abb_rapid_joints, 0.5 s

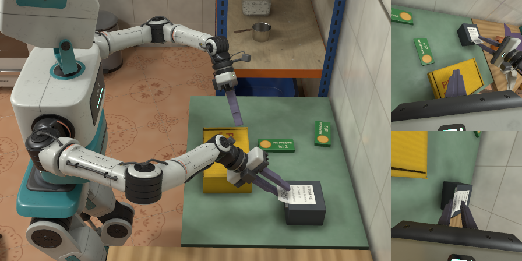R joints 98 32 -113 91 -137 53 -7, 694 -170 935, 77 -1 -64, 64 -1 77, 24. L joints 80 41 -71 91 -86 64 40, 574 76 992, 27 -57 -77, -20 -82 53, 0. Torso joints 342. Base. Camera 466 -1223 2083, -2 76 -66, 100 1 -1
T_ROB_R: MoveAbsJ [97.9,32.3,-113.1,90.7,-136.7,53.0,-6.5], vmax, fine, tool0;
T_ROB_R: g_MoveTo 24.3;
T_ROB_L: MoveAbsJ [80.2,41.0,-71.4,91.5,-86.2,64.4,40.4], vmax, fine, tool0;
T_ROB_L: g_MoveTo 0.0;
Set_torso [341.9];
Set_base [0.0,0.0,0.0];

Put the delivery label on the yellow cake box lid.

T_ROB_R: MoveAbsJ [98.0,32.3,-113.1,90.7,-136.5,53.0,-6.7], vmax, fine, tool0;
T_ROB_R: g_MoveTo 0.0;
